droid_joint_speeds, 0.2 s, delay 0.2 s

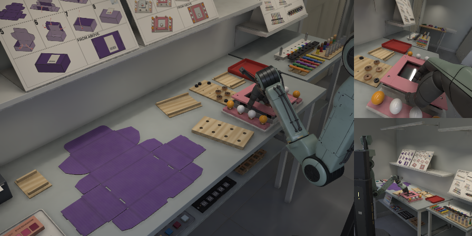R joints 52 1 130 -30 -97 71, 295 -424 862, 32 -25 -91, -61 -79 0, 19, tips 20 31 148, 20 84 150, 8 54 76, -14 51 67. Torso joints 561. Base. Camera 459 813 1623, 11 -82 -57, -99 -12 -2

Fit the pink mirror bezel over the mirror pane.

[0.01, -0.03, -0.04, 0.01, 0.06, 0.03, 0.96, 0.000, 0.000, 0.000, 0.000, 0.000, 0.000, 0.000, 0.000, 0.000, 0.000, 0.000, 0.000, 0.000, 0.000, 0.000, 0.00]
